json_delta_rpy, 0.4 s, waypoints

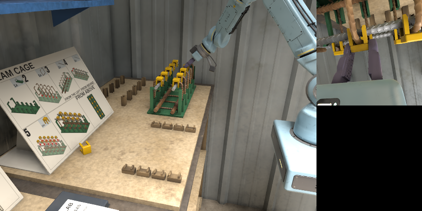R 559 -322 161, 71 1 -71, 2 100 3, 25. Base. Camera 376 880 468, 24 -89 -39, -97 -26 0

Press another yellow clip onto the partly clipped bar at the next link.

{"arm": {"position": {"x": 0.1, "y": 0.3, "z": 1.4}, "rotation": {"roll": -0.1, "pitch": 0.0, "yaw": 0.0}, "grip": 0.55}}
